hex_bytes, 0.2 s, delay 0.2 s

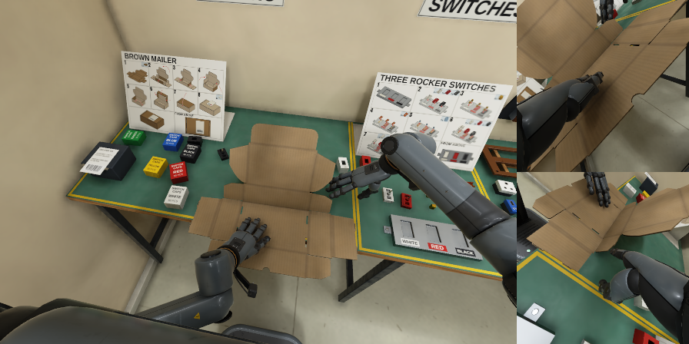R 333 639 403, 25 97 -6, -95 25 18, 74, tips 21 57 116, 33 142 98, 6 153 102, -22 144 97. L -35 709 241, 0 100 4, -41 4 -91, 29, tips 58 -103 74, 33 -143 97, 6 -154 99, -22 -144 97. Base. Head 10 52. Camera 1514, 0 79 62, 100 0 0

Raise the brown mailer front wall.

8008008008008008003638008008008017FE80C800800800800800800800800800800800800DA180080080080080080080081880C8027FE7F1800800800800800
